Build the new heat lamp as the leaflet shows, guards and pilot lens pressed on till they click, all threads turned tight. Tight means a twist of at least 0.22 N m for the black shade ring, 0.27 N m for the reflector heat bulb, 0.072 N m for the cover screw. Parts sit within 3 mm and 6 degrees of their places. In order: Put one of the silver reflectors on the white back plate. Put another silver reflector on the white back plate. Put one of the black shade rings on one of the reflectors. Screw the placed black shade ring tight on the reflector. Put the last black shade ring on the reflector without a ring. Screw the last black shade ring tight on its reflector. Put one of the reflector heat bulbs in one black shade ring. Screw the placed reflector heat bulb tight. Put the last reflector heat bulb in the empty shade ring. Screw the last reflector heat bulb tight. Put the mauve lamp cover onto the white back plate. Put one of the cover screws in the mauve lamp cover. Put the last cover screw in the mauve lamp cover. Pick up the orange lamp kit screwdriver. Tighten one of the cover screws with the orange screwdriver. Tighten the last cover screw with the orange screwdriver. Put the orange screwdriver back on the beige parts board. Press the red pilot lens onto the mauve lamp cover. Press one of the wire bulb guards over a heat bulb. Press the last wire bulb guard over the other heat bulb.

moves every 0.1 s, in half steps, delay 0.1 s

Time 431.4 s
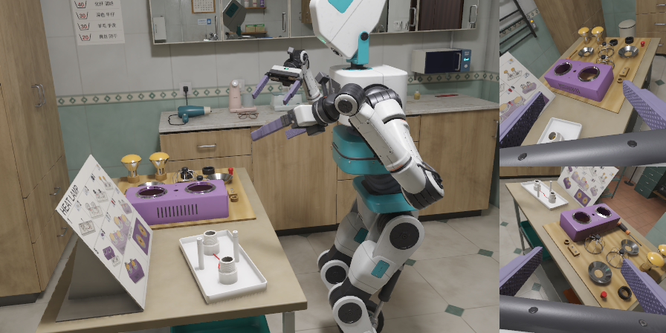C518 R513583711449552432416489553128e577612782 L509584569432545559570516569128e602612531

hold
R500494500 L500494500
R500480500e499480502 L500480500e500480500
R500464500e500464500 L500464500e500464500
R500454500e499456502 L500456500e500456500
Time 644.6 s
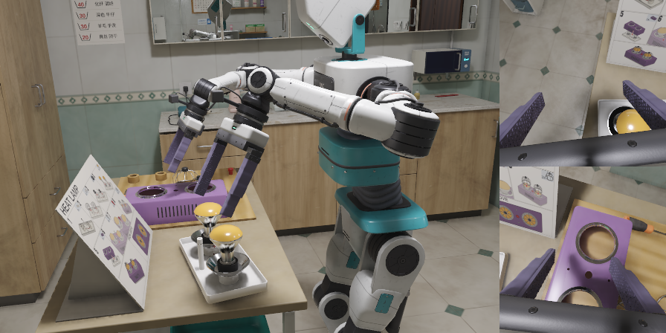C518 R429617611452587485471500596089e495558688 L474597479455586476453500589128e567556457

R501506504505474497500
R502508507505468497500
R502510507505466495511
R502510507505466495500
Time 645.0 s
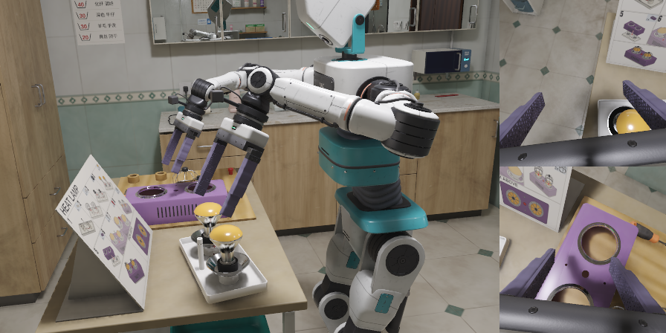C518 R429618612457588479452497588089e496558691 L474597479455586476454500589128e567556457

R500510506505466495500
R500510508507466496500
R502508509507466498500
R504508507505466497500
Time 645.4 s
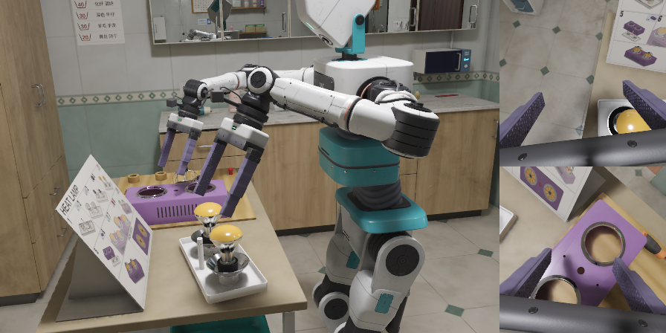C518 R430621614468591473429495570100e497559692 L474597479455586476454500589128e567556457

R502510509505466495500
R502510509507466496500
R502510507507466496500
R504510509507466496500
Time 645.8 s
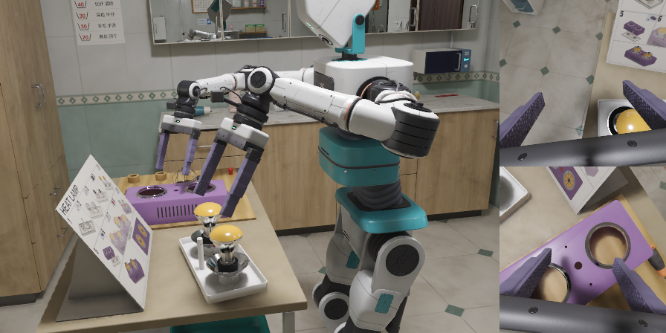C518 R430623616478593470413495548100e496561691 L474597479455586476453500589128e567556457

R502510509505466497500
R502508509505466497500
R504508509507466496500
R504510509507466496500
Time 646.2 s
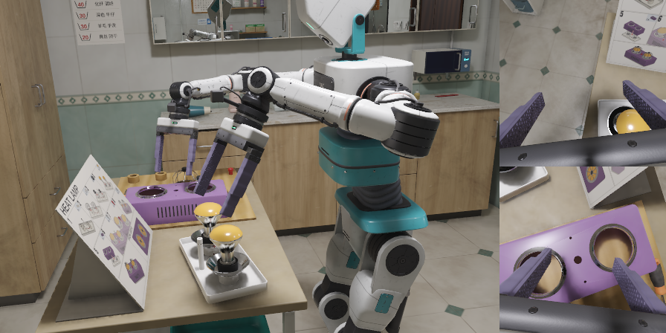C518 R431624618487595470404496527100e495561689 L474597479455586476454500589128e567556457

R501510511507466496500
R501510511507466496500
R503510511505466497500
R503508511505468497500
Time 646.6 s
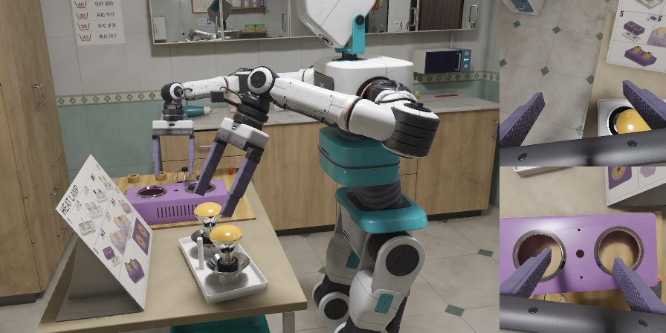C518 R431627620499596473400499497100e492562683 L474597479455586476453500589128e567556457

R502506509505474497500
R499504504504486499500
R499502502502496501500
hold
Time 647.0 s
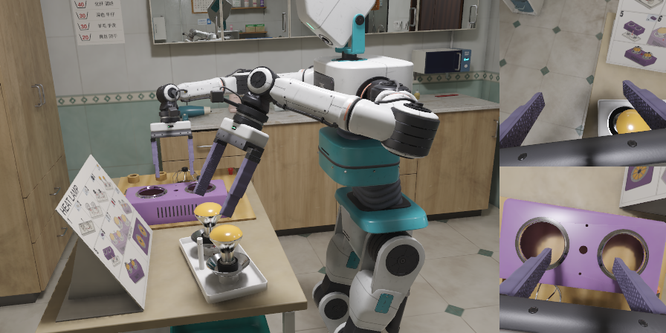C518 R432628622504597476401500484100e491562680 L474597479455586476454500589128e567556457

hold
R500520494
R501540488
R502550486
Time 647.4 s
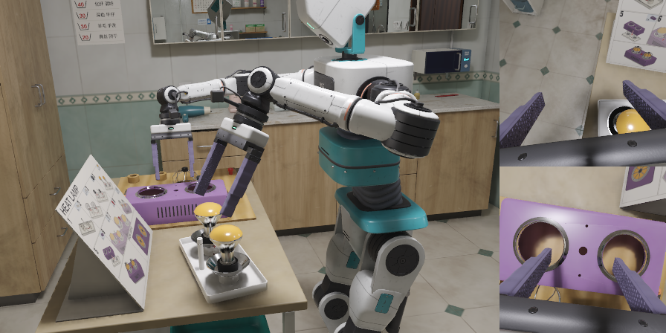C518 R432631621504597476401500484100e491563680 L474597479455586476454500589128e567556457

R502552486
R503546488
R501536490
R500526494500500500500
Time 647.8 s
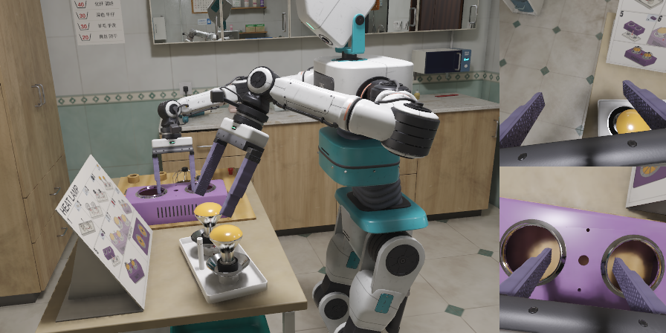C518 R432642618504597476401500484100e491569677 L474597479455586476454500589128e567556457

R501518496
R501510498
hold
hold
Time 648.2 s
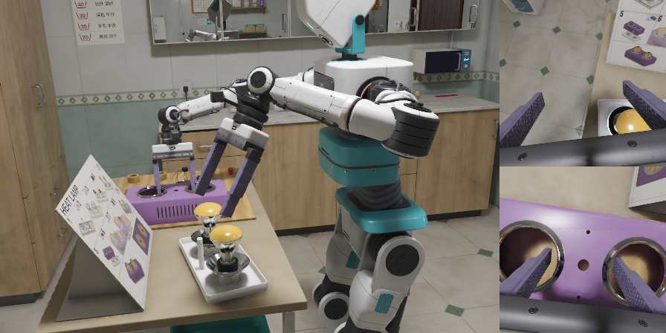C518 R432645617504597476401500484100e491570676 L474597479455586476454500589128e567556457

R500500500500500500460
R500500500500500500460
R500500500500500500460
hold
R500498500500500500460
R500500500500500500490
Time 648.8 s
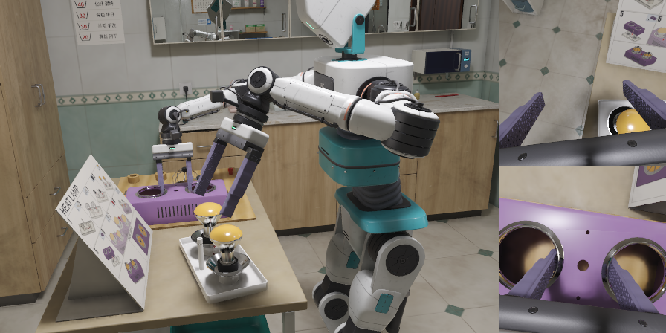C518 R432645617504597476401500484077e491570676 L474597479455586476454500589128e567556457

R500500500500500500490
R500500500500500500490
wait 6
R500478500
R500458500500502500500
R498452499500508500500
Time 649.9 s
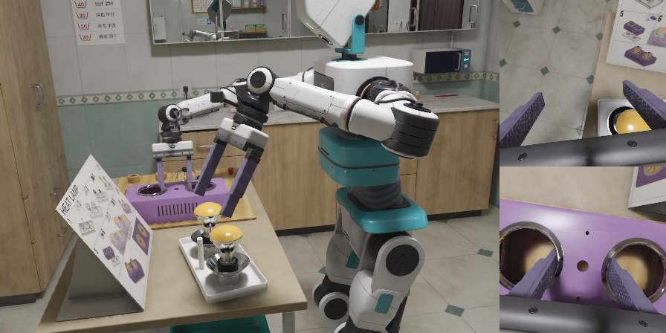C518 R432641617504597476401500485077e491568677 L474597480455586476454500589128e567556457

R498460499500514500500
R497472497500524500500e501480511
R499486496500532500500e503484513
R499490498500534500500
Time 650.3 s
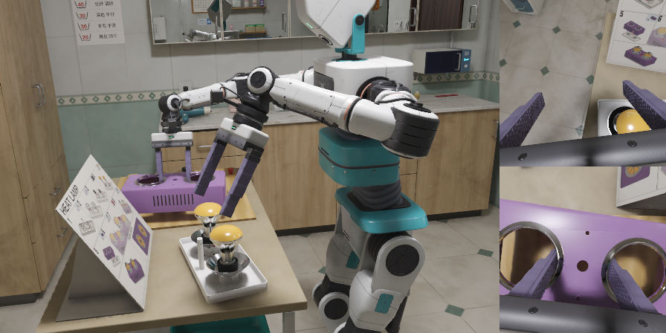C518 R432635616499597476400500503077e491564679 L474597479455586476454500589128e567556457

R498492499500534500500
R497492497498534499500
R499494498498536499500
R498494499500536500500
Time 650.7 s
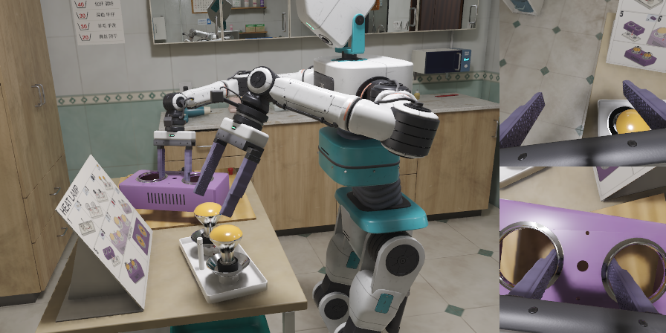C518 R431634616494597476404500527077e492564681 L474597479455586476454500589128e567556457

R496494501500534500500
R494496500500534500500
R494498500500536500500
R494498500500536500500
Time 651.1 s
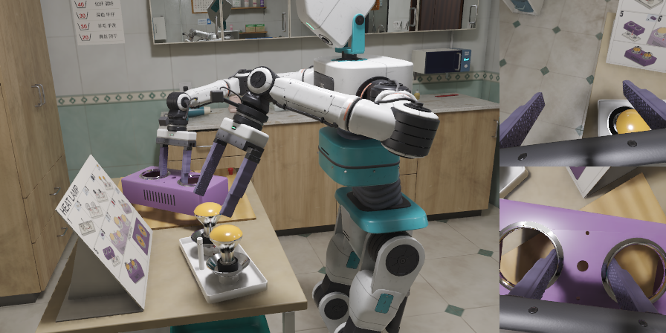C518 R430633616486597480417500556077e492562683 L474597479455586476454500589128e567556457

R493498502500534500500
R491500504500534500500
R489500503500536500500
R484502504500536500500
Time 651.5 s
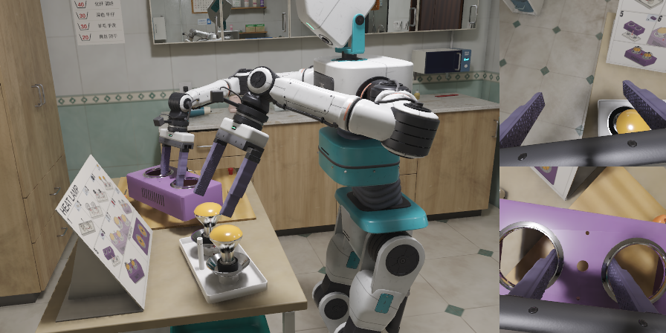C518 R428634617481597485436500577077e492562682 L474597479455586476454500589128e567556457

R484504506500534500500
R488520505500524500500
R493534502500512500500
R498534501500506500500
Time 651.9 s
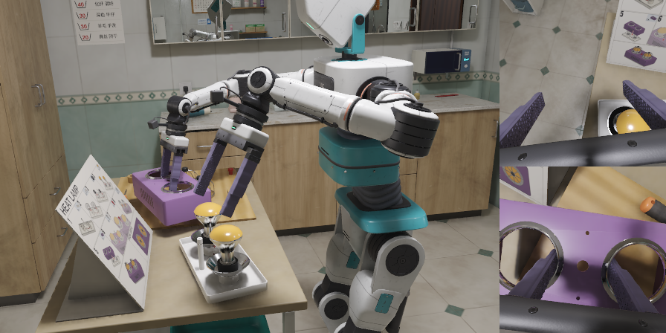C518 R425639618479597488452500588077e491564679 L474597479455586476454500589128e567556457

R499526502
R502522501
R502520501
R500510500
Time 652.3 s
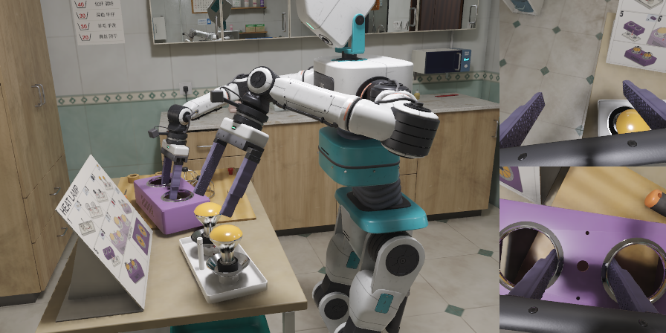C518 R425644618479597489453500588077e491566679 L474597479455586476454500589128e567556457

hold
hold
R500500500500500500510 L495500526497508497500
R500500500500500500508 L489498555493518494460
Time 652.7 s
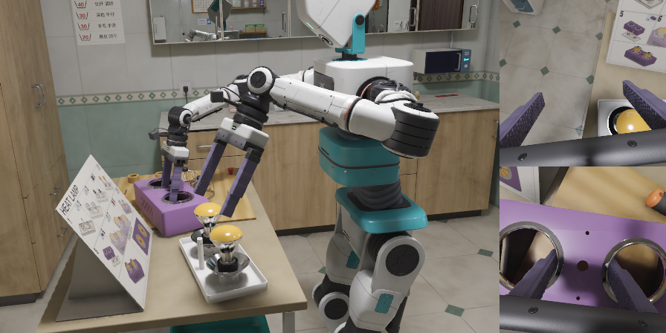C518 R425645618479597489453500588077e491567678 L474597480455586476454501589128e567556457

L481498578490524491460
L479500592489530489460
L478504598489532489460
L477506595487532488480
